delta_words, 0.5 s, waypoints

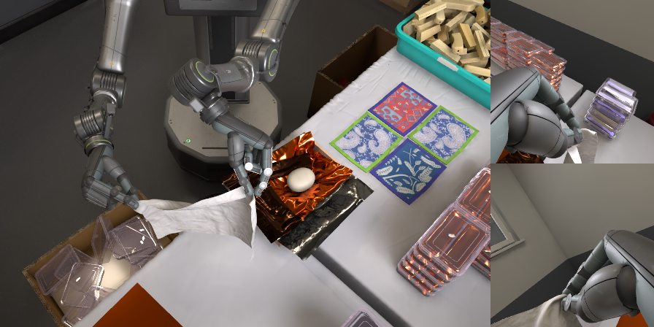R -220 800 420, 80 22 -56, -48 -34 -81, 0, tips 15 48 149, 20 61 149, 7 54 74, -12 51 67, -26 50 60. L 29 754 431, 3 67 -74, -100 0 -4, 0, tips 18 -53 147, 19 -70 149, 8 -53 74, -12 -51 66, -26 -50 60. Camera 1842, 2 84 55, 100 -2 0

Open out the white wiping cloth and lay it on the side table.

R right 6 up 2 near 100 tipaway 3 cw 6 tipleft 5t505518494i503484494m500500500r499500501l501499501 L right 16 down 39 near 18 tipaway 2 ccw 1t501489496i501512496m500500501r500500500l501500501
